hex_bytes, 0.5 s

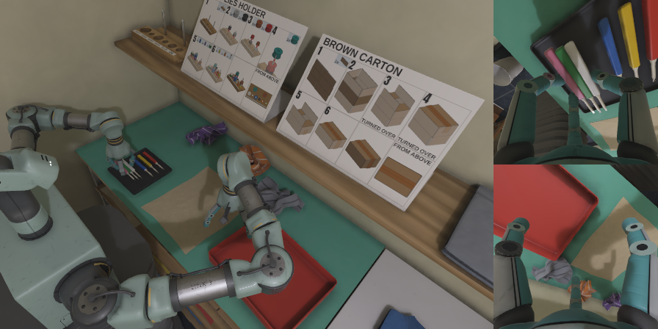R 4 849 587, 0 100 0, -71 0 70, 142, tips 0 -82 147, 71 41 147, -71 41 147. L -456 995 923, 0 100 0, 67 0 74, 40, tips 0 34 147, 20 -16 145, -19 -16 145. Base. Camera 1043, 4 71 70, 100 -6 0

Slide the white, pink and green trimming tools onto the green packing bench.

80080080080080080000080080080080080080080080080065E83B7A0800800800D23800800800800800800800800800800800800
